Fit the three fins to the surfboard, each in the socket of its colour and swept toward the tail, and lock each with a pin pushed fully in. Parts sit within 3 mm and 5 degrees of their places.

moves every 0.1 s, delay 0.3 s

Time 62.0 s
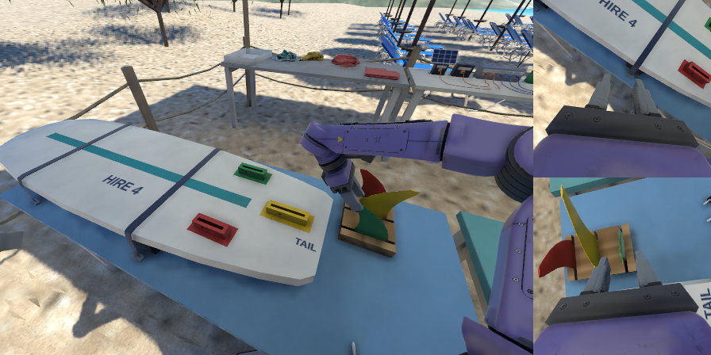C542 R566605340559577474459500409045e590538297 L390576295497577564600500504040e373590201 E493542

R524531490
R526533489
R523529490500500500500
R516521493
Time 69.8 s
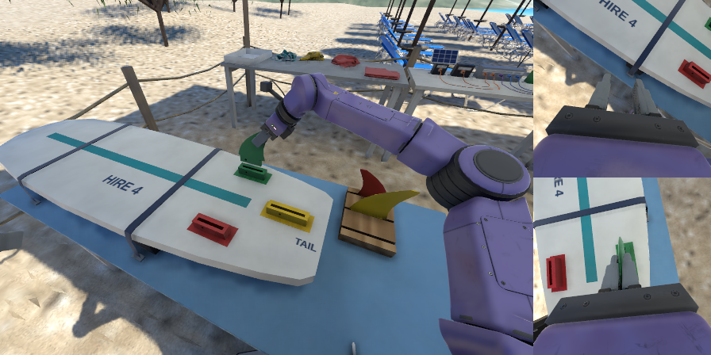C542 R494583382441576526540500591009e585555309 L390576295497577564600500504040e373590201 E493542

hold
hold
hold
R501501500
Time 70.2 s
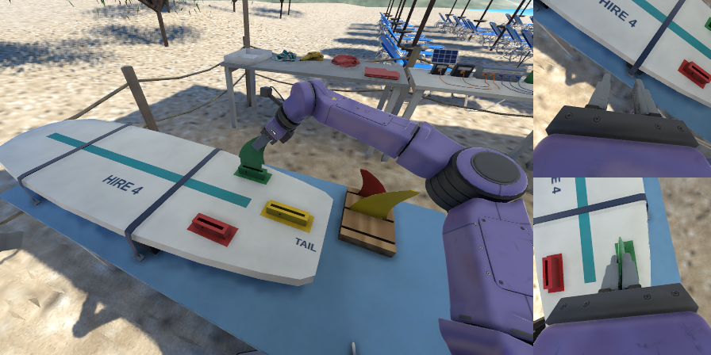C542 R494586382441576526540500591009e585556309 L390576295497577564600500504040e373590201 E493542

R502503500
R502506500
R502507500
R501507499
R500507499
R500507499
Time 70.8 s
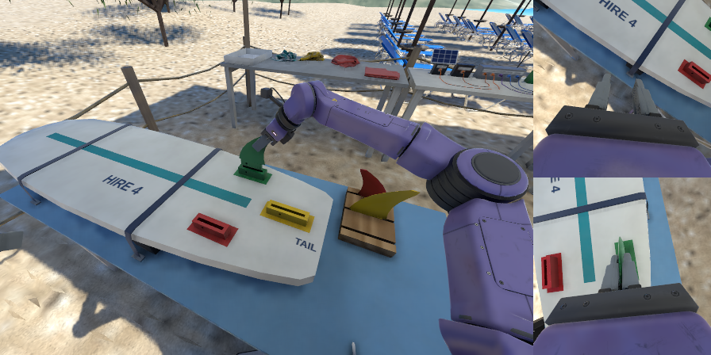C542 R494587382441576526541500591009e586556309 L390576295497577564600500504040e373590201 E493542

R500507500
R500507500
R500507500
R500507500
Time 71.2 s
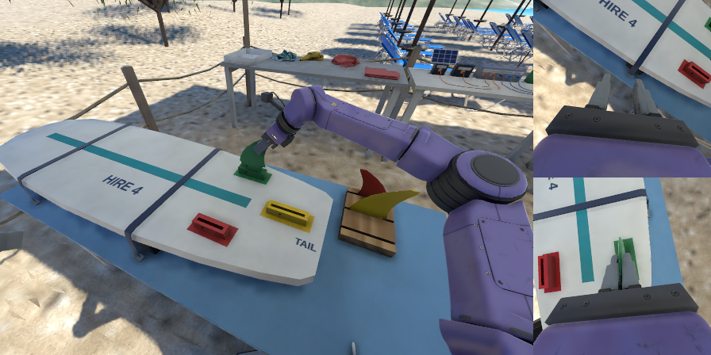C542 R494590382441576526541500591009e586558309 L390576295497577564600500504040e373590201 E493542

R500507500
R500507500
R500507500
R500507500
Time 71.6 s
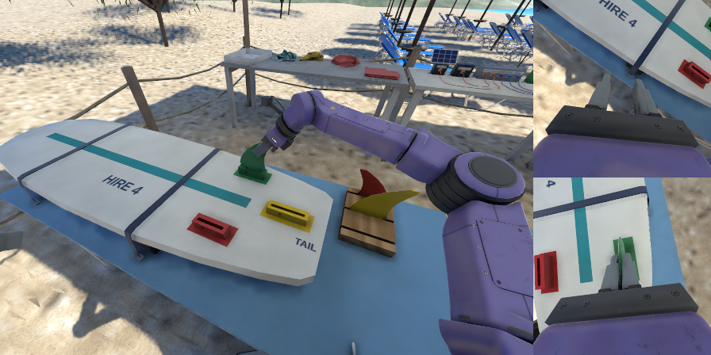C542 R494592382441576526541500591009e587559309 L390576295497577564600500504040e373590201 E493542

R500505499
hold
hold
hold
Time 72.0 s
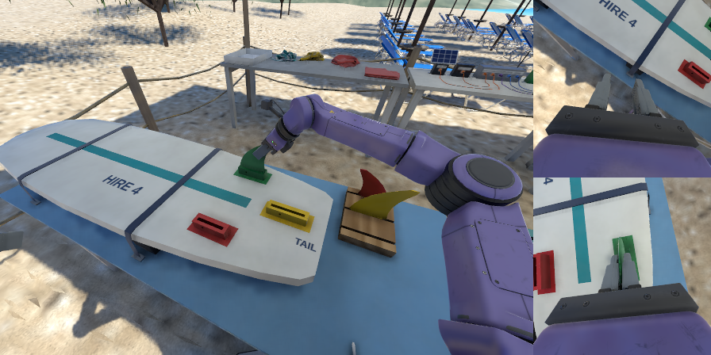C542 R494594382441576526541500591009e587560310 L390576295497577564600500504040e373590201 E493542

R500500500500500500500
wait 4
R500500500500500500510
R500500500500500500505
hold
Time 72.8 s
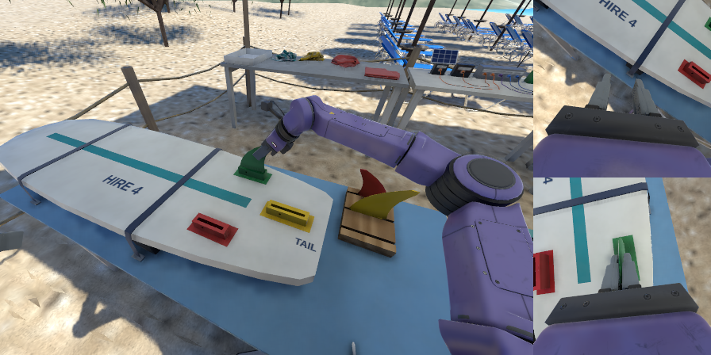C542 R494594382441576527541499591009e587560309 L390576295497577564600500504040e373590201 E493542

hold
R502498500
R506493498499501500500
R514483495499503500500
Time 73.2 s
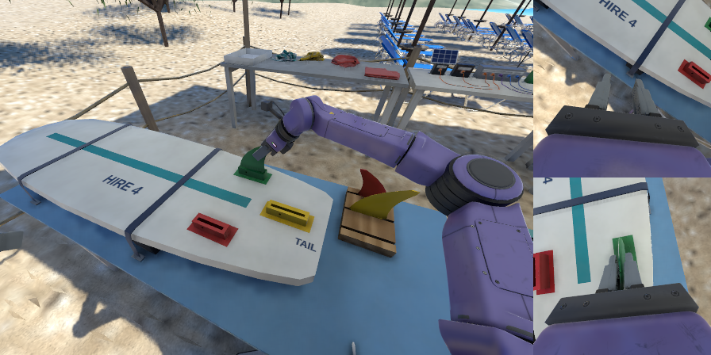C542 R494594382441576527541499591014e587560309 L390576295497577564600500504040e373590201 E493542

R524469491499506500500
R531459488500509500531
R535455488500512500500
R535462490500515500500
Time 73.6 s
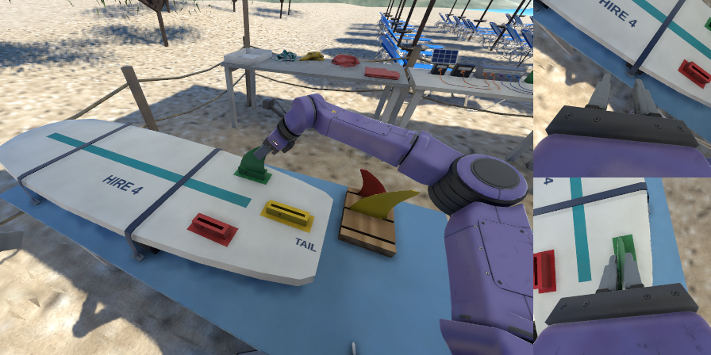C542 R497591381442576527542500591014e590557307 L390576295497577564600500504040e374590201 E493542

R532475495500518500500
R528488499500521500500
R526498502499523500500
R525502504499524500500
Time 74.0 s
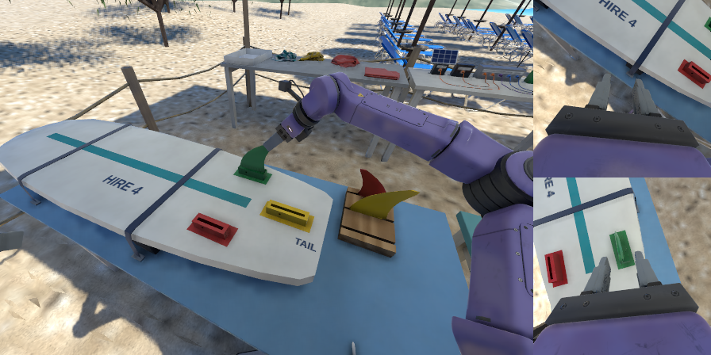C542 R508577377446576536555500583045e599552301 L390576295497577564600500504040e373590201 E493542

R524504505500524500500
R524504505500524500500
R524505504500524500500
R525504503500524500500
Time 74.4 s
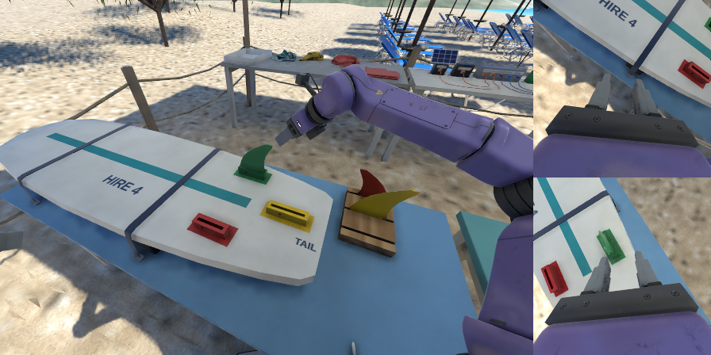C542 R517576378457576548575501566045e603549296 L390576295497577564600500504040e373590201 E493542

R526504503500524499500
R526504503500524499500
R525504503500524500500
R525505503500524500500
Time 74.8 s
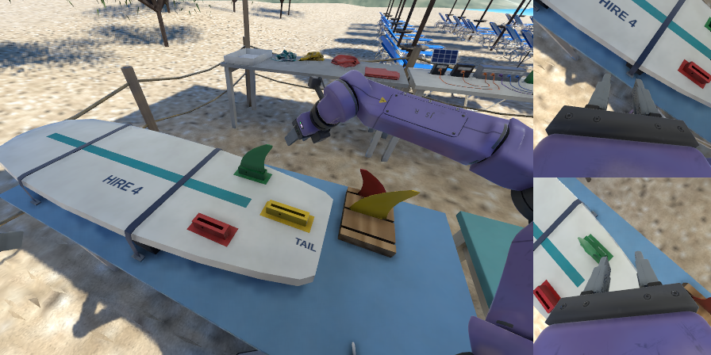C542 R524578379470576557589501546045e605548294 L390576295497577564600500504040e373590201 E493542

R525504503500525500500
R525504502499525500500
R525505501500525500500
R524506501500524500500
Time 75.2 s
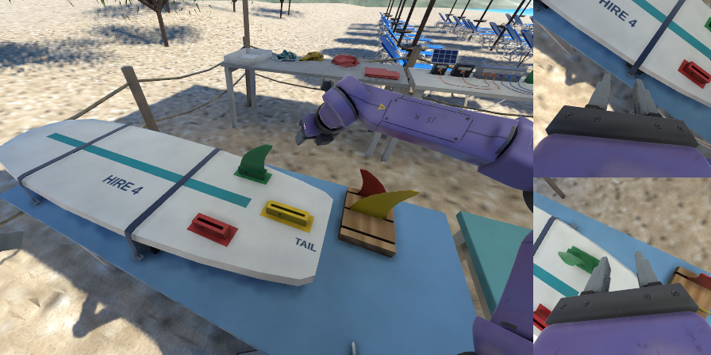C542 R534579380489576564599501515045e605545292 L390576295497577564600500504040e373590201 E493542

R524508501500524499500
R524508501500524500500
R523509501500524500500
R523510500500524500500
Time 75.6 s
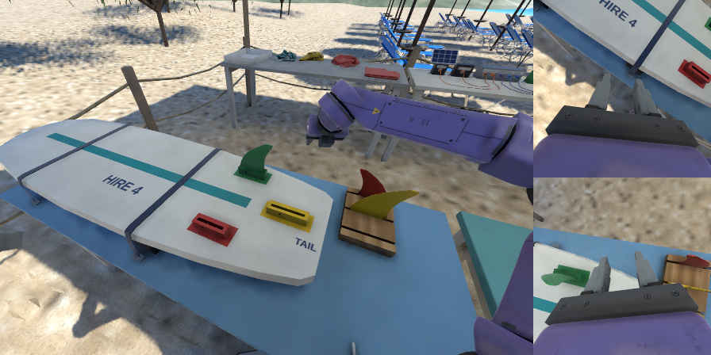C542 R542581380508576564599501486045e603542292 L390576295497577564600500504040e373590201 E493542

R522510500500524500500
R522511499499524500500
R522511499499524500500
R522511499499524500500
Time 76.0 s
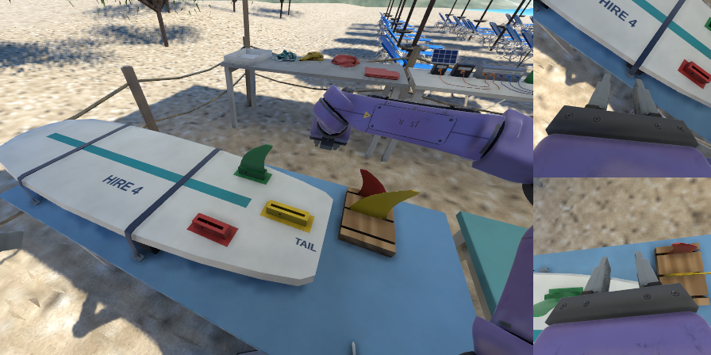C542 R550584381525576559591501459045e599540293 L390576295497577564600500504040e373590201 E493542

R523511499500525499500
R522511499500525500500
R522511498500524500500
R521510498500524500500
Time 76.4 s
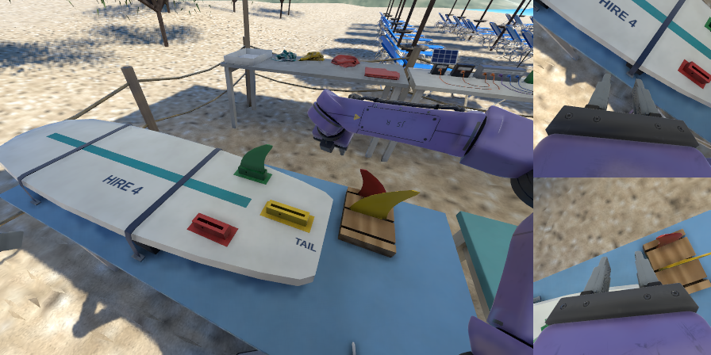C542 R557587380539577551579501438045e596539295 L390576295497577564600500504040e373590201 E493542

R521510498500524500500
R521511498500524500500
R520511498500524500500
R521511498500524500500
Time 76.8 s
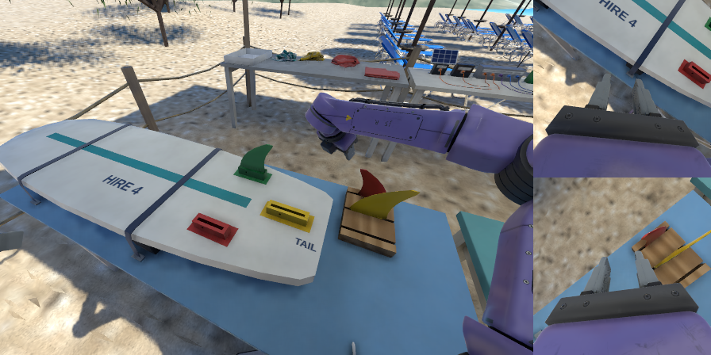C542 R565592380553577535555501416045e591540298 L390576295497577564600500504040e373590201 E493542

R520512498500523500500
R521514498500520500500
R521518499500514499500
R521520501500509499500
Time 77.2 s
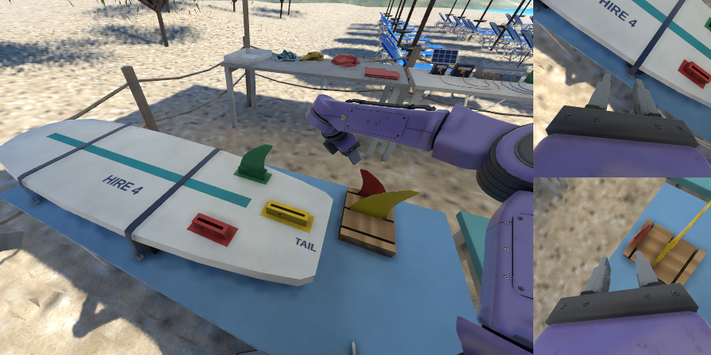C542 R571595379560577521532501405045e588541301 L390576295497577564600500504040e373590201 E493542

R519521501
R515517502500502500500
R510511501
hold
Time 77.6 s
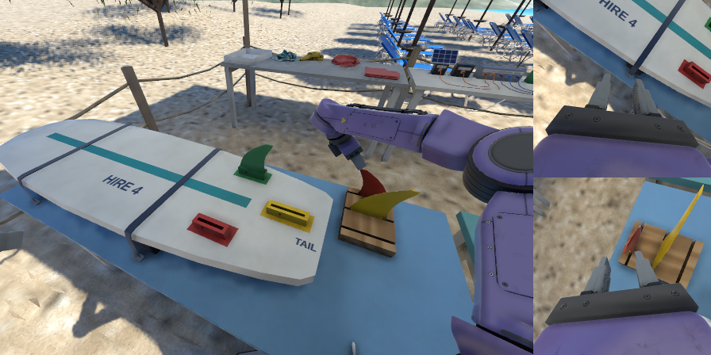C542 R579600379563577509513501401045e587544303 L390576295497577564600500504040e373590201 E493542

R502502500
hold
hold
hold
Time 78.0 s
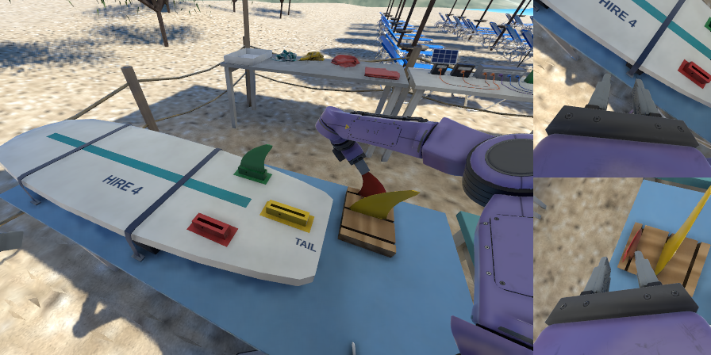C542 R583605379564577508511501401045e589547304 L390576295497577564600500504040e373590201 E493542

R502502499500503500500
R504504498500507500500
R508509496500514500500
R512513495500519500500
R514517494499523500500
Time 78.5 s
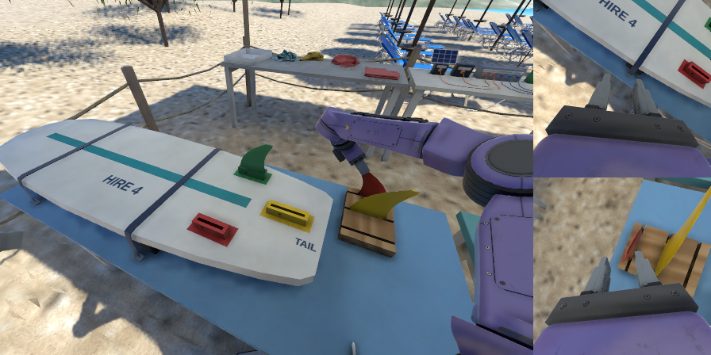C542 R583605379564577507511501401045e589547304 L390576295497577564600500504040e373590201 E493542

R515517493499524500500
R514518493499524500500
R514517493500522500500
R514518493500518500500
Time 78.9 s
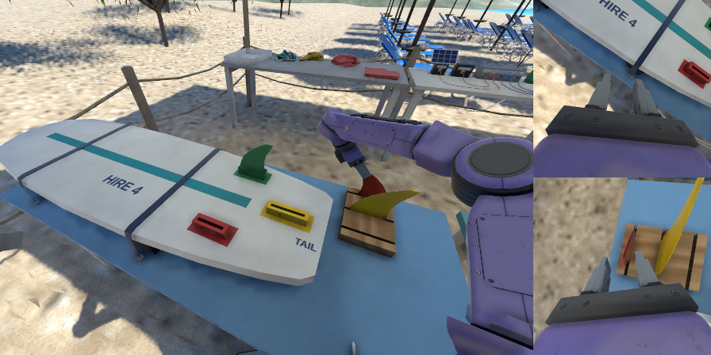C542 R586609378564577495491501400045e586550306 L390576295497577564600500504040e373590201 E493542

R514517494500512500500
R512515494500507500500
R509511496
R505507498
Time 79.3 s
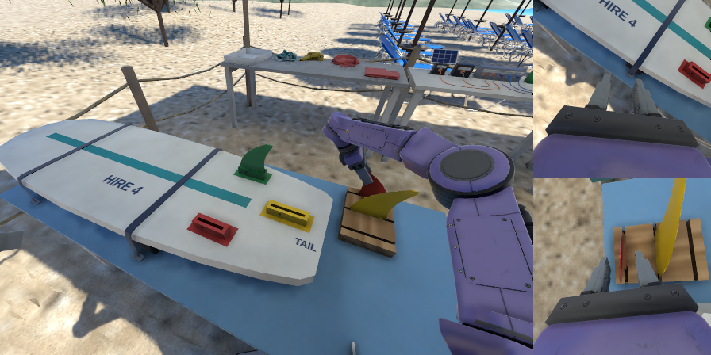C542 R592616375560577477464500407045e584556310 L390576295497577564600500504040e373590201 E493542

R502503499
hold
R500500500500500500460
R500499500500500500460
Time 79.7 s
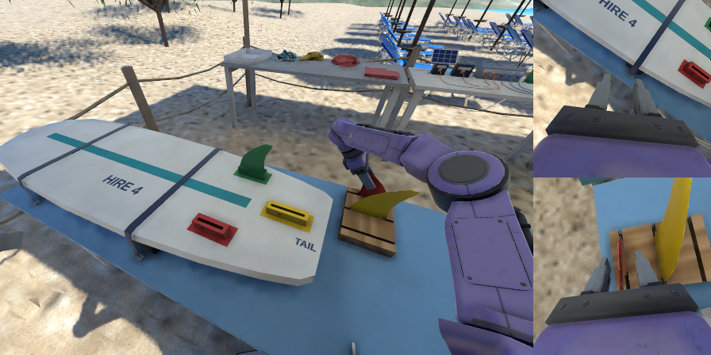C542 R594620374559577474460500408045e585558310 L390576295497577564600500504040e373590201 E493542

R500500500500500500470
hold
R500499500
R500493500
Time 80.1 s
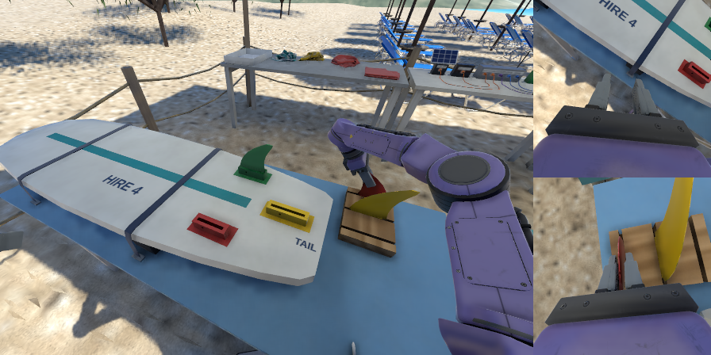C542 R595620374559577474460500408009e585558310 L390576295497577564600500504040e373590201 E493542

R500485500
R498470501500498500500
R495457503500496500500
R490445506500491500500
R485438508500488500500
